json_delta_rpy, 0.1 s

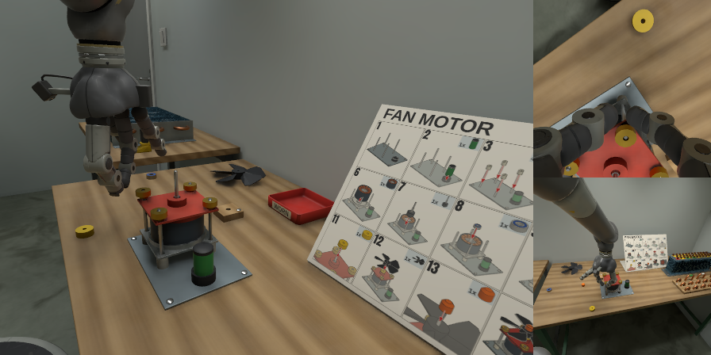R 379 -343 929, 3 3 -100, 69 72 4, 7, tips 0 -16 176, 30 124 157, 0 14 178, -30 125 157. Camera 223 -852 1111, 66 67 -33, 73 -69 5

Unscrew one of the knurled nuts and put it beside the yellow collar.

{"arm": {"position": {"x": 9.0, "y": -5.7, "z": 6.2}, "rotation": {"roll": 0.0, "pitch": 0.0, "yaw": -5.5}, "grip": 0.12, "thumb": {"thumb_x": 0.0, "thumb_y": -8.4, "thumb_z": -0.1}, "middle": {"middle_x": 0.0, "middle_y": 8.7, "middle_z": -0.2}}}
